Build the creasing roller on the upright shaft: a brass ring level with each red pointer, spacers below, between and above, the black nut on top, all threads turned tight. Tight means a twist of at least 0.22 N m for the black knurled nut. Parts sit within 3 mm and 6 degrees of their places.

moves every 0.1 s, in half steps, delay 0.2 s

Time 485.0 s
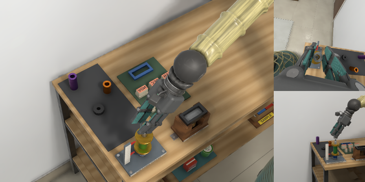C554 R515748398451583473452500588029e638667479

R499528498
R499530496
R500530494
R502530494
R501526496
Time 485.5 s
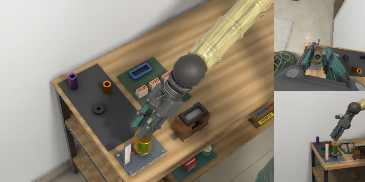C554 R515756398451583473452500588029e636670480

R499522496
R499512496
hold
hold
R499506496501500498515
hold
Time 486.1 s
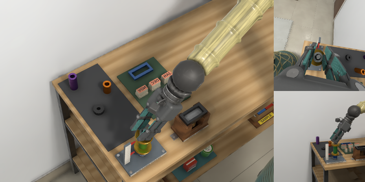C554 R515759398450583473452500588029e635671480

hold
hold
hold
hold
hold
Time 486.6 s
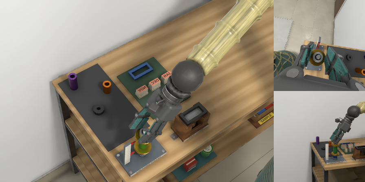C554 R515759398451583473452500588044e635672480

R506492500
R514480510
R522468530502498501500
R524464551505496497505
R511476574509492490500
R489496589513486485505
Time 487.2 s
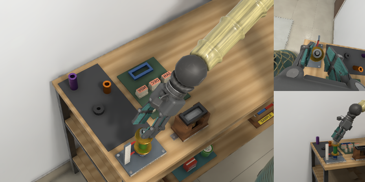C554 R518754403451583473451500587044e644671483

R469518589516480482500
R454532580519478479503
R442542560522478477500
R432550544522478477504
R425558532521480479500
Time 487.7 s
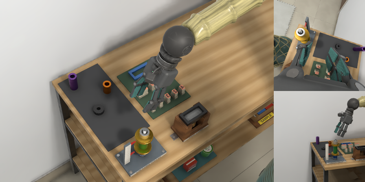C554 R512757428471594480436497577056e637678484

R421562526521480479503
R420562522520480481500
R425560519519480485503
R430558518517484486500
R433554515514488490500
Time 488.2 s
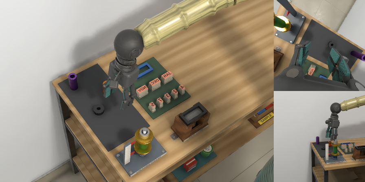C554 R491773437493599493421499562066e609684475

R448542507511492493500
R468526503507494496500
hold
R497504497
hold
